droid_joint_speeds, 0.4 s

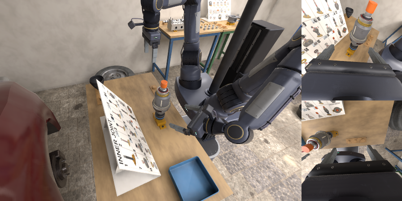R joints -47 15 -16 86 -13 90 28, 384 -87 322, 0 0 -100, 8 -100 0, 96. L joints -1 -1 -43 131 52 66 -127, 332 223 191, 44 -78 -44, -82 -55 16, 110. Torso joints 405. Base. Camera 574 539 656, -22 -67 -71, -96 28 4

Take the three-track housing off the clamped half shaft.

[0.00, 0.00, 0.00, -0.01, 0.00, 0.00, 0.00, 0.13, 0.18, 0.66, 0.08, 0.00, 0.45, 0.59, -1.02, 0.00, 0.000, 0.000, 0.000, 0.000]
